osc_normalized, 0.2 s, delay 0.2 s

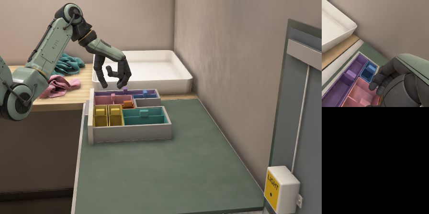R 461 432 124, 2 -1 -100, 100 -1 2, 31, tips 19 31 148, 31 81 150, 8 81 150, -13 48 79. Base. Camera 437 -825 528, 14 92 -37, 99 -15 1

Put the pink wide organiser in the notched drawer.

[-0.109, 0.000, 0.053, 0.000, 0.000, 0.000, 0.06, 0.000, 0.000, 0.000, 0.000, 0.015, 0.000, 0.000, 0.008, 0.000, 0.000, 0.000, 0.000, 0.000, 0.000, 0.000]
